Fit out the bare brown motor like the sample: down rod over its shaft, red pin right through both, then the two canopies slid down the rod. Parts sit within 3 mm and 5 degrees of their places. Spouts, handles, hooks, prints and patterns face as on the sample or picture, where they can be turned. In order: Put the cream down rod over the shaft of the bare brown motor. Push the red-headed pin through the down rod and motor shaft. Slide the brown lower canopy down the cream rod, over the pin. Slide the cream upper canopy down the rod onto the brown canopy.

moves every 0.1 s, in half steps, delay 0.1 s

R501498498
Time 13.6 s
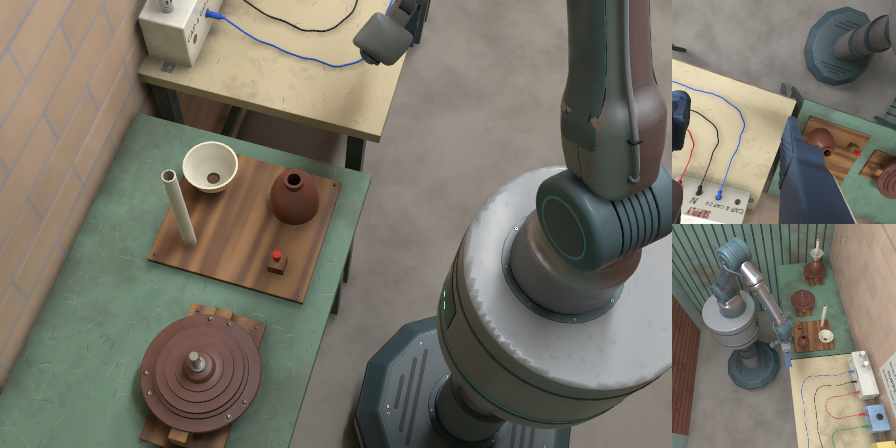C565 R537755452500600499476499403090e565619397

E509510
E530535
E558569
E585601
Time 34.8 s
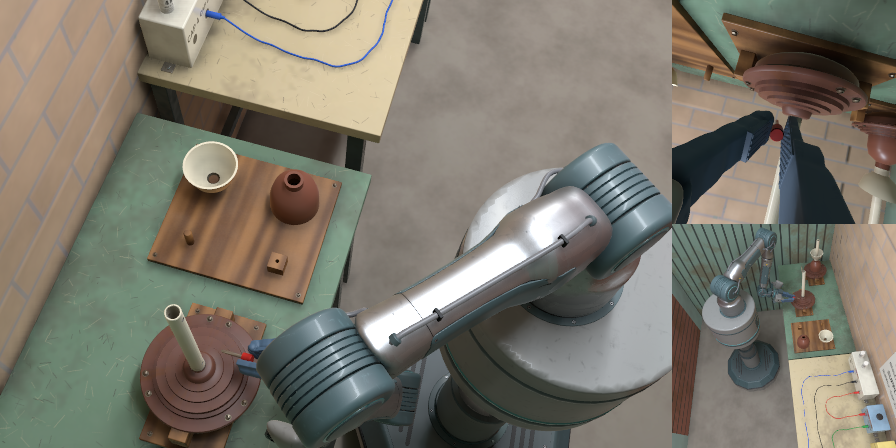C565 R472803330412537531467499406014e505690293

R499496475511496528500
R499496484507496521500
R496496493504498513500
R490496501
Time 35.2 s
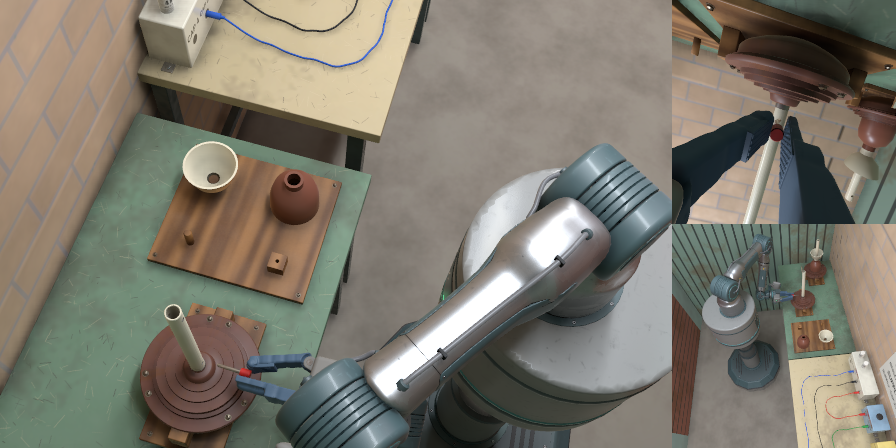C565 R472802324406517530470501405014e509703285

R492498502501500502500
hold
R502498501
hold
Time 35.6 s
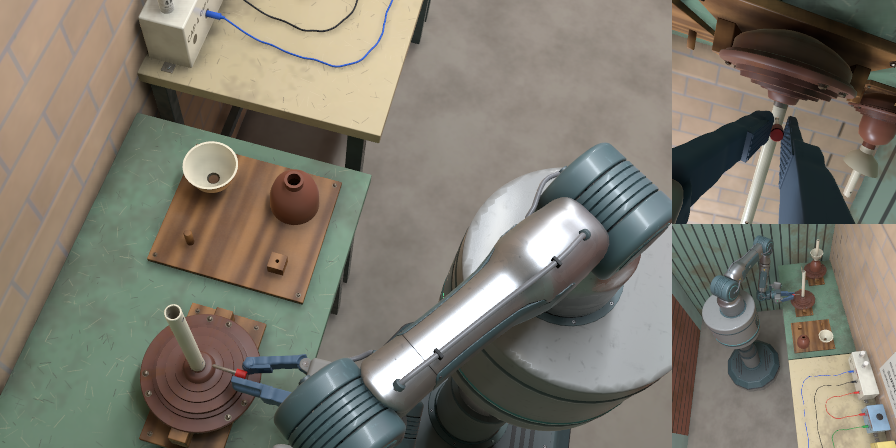C565 R470802324406514530470501405014e509705286

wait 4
R503498503
hold
hold
hold
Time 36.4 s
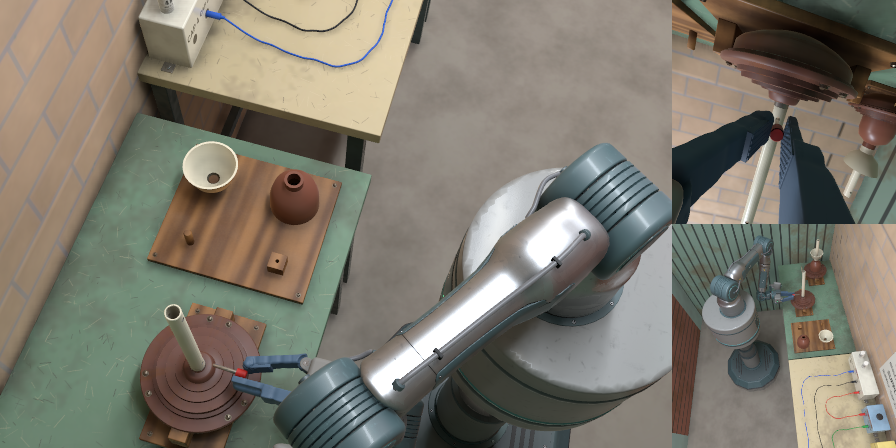C565 R470802325406514530470501405014e508705286

R498496501
R494496502501498502500
R491496505
R491498505
R491498505
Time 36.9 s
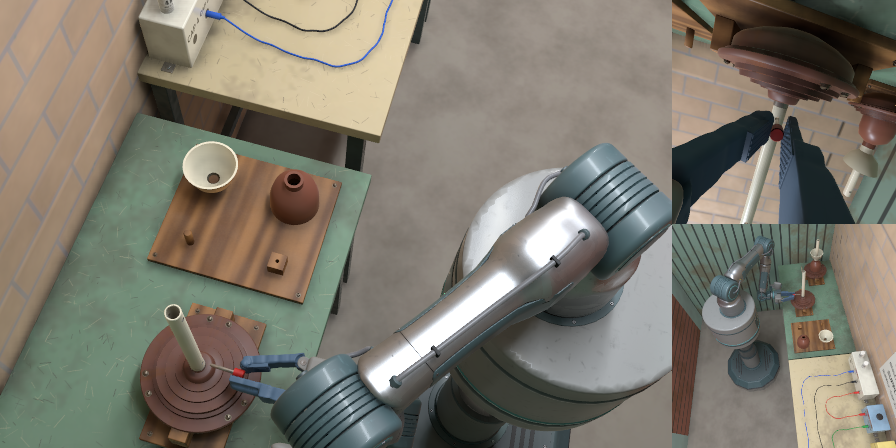C565 R469802325405513529471502404014e507705288

R491496504
R491496504500498500500
R489496505
R491498504
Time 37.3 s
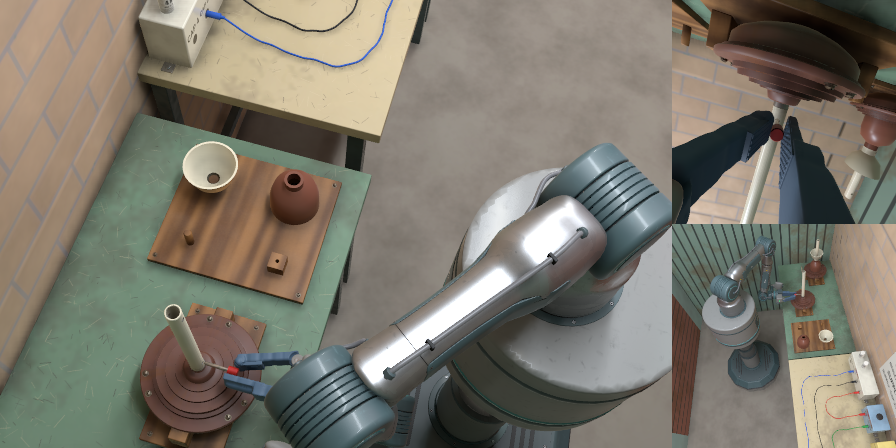C565 R466802326405513529471502404014e506704290

R491498504
R491498504
R489496505
R491496504
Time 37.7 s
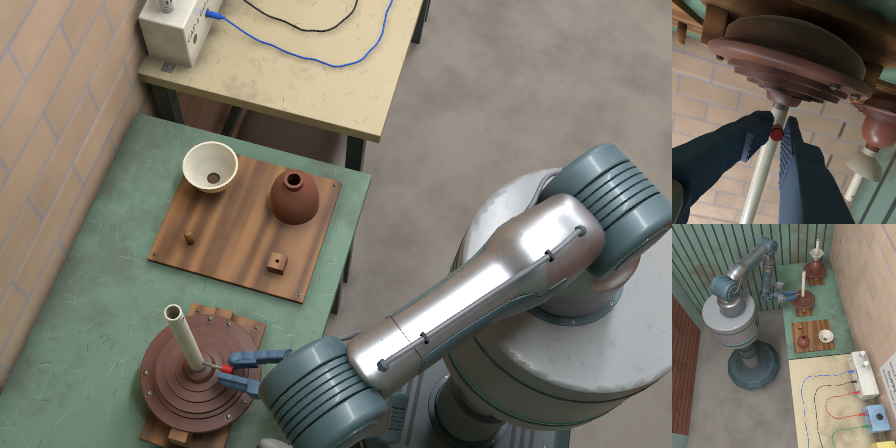C565 R464802326405513528472502404014e504704293

R491498504
R491498504
R491498506
R491496504
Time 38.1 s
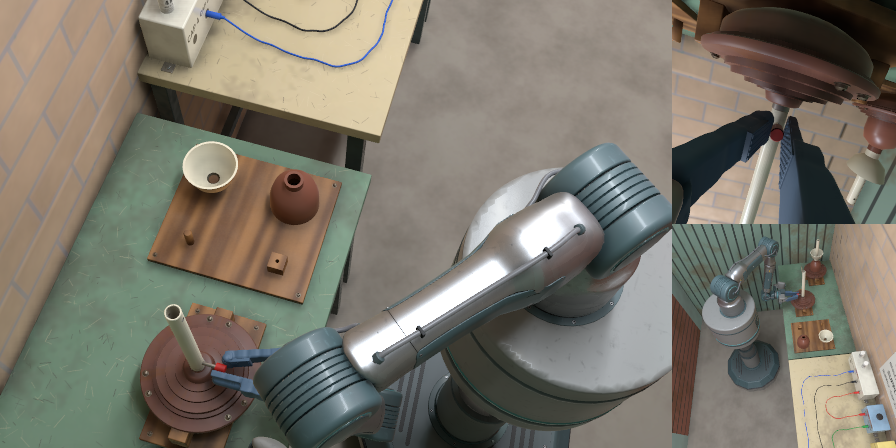C565 R462802327405513528472502404014e503703295

R491498504
R489498505
R489498507
R489496505
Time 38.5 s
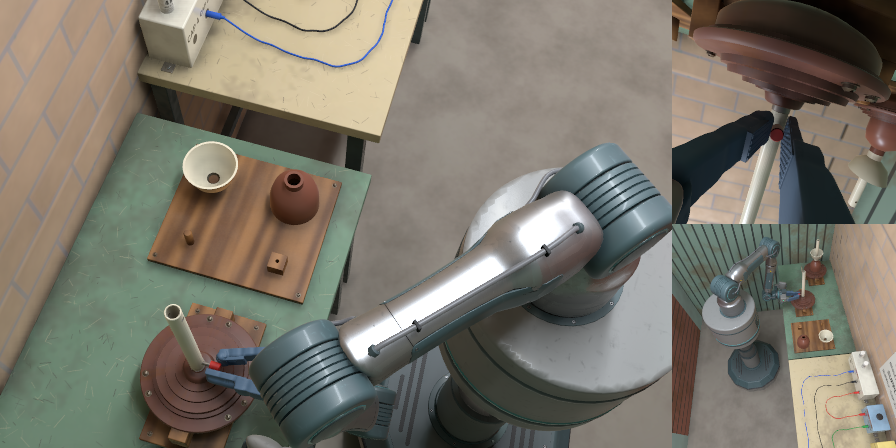C565 R459802328405513528472502404014e501703297

R491496504
R493496504500500500513
R497498503
hold
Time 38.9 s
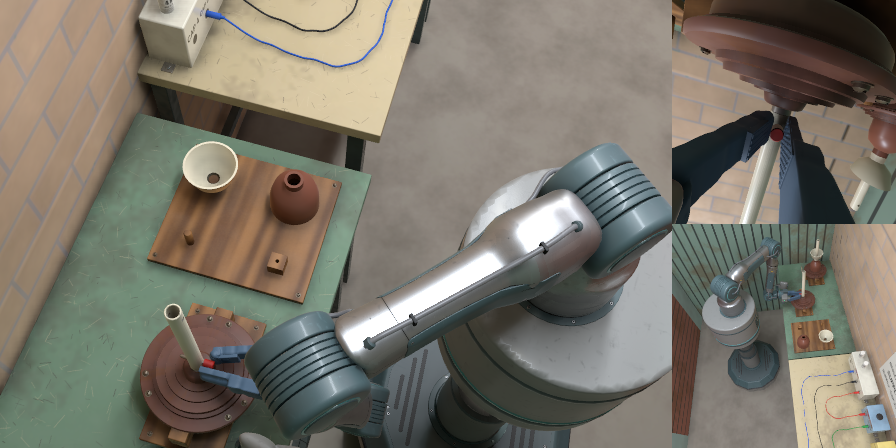C565 R457802328405513528472502404014e500703299

hold
hold
hold
R513496495
R524496488
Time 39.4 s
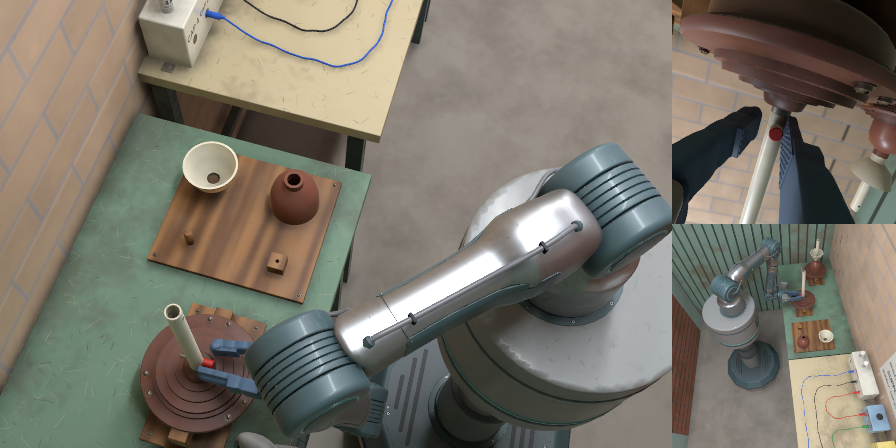C565 R457802328405513528472502404027e500703299

R535496483
R538496487500500498500
R539496493500498492500
R540494503502496481503
